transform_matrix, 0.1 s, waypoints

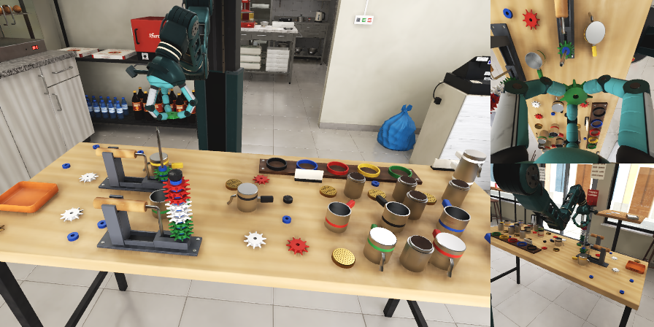R 622 146 227, 0 1 -100, -94 34 0, 34, tips 0 -20 135, 24 14 135, -24 14 136. Base. Camera 1271 542 521, -83 -23 -51, -28 96 3
matrix: -0.339 -0.941 0.003 0.622 -0.941 0.339 0.006 0.146 -0.006 0.000 -1.000 0.227; gripper: 0.034; thumb: 0.000 -0.020 0.135; index: 0.024 0.014 0.135; middle: -0.024 0.014 0.136
base: 0.000 0.000 0.000

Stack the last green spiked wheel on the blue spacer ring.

matrix: -0.340 -0.940 0.008 0.647 -0.940 0.340 0.006 0.127 -0.008 -0.006 -1.000 0.238; gripper: 0.019; thumb: 0.000 -0.019 0.134; index: 0.021 0.012 0.134; middle: -0.021 0.012 0.134
